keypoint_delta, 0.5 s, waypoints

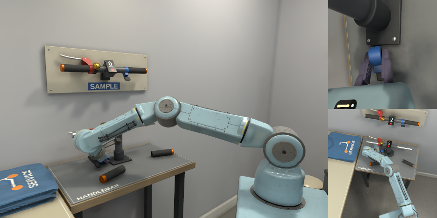R -253 388 919, 17 70 70, 70 41 -58, 19. Base. Camera 410, 0 16 99, 100 -2 0

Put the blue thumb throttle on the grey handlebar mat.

R520489471503498499478483524 B500500500
